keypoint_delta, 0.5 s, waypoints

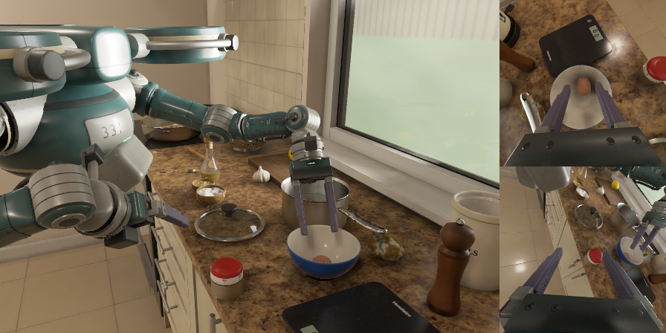R -152 315 560, 23 61 76, 94 -33 -2, 80. L 137 382 684, 11 82 -56, -99 8 -8, 49. Camera 489, 0 35 94, 100 0 0

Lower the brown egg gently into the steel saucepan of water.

R500511500 L500511500
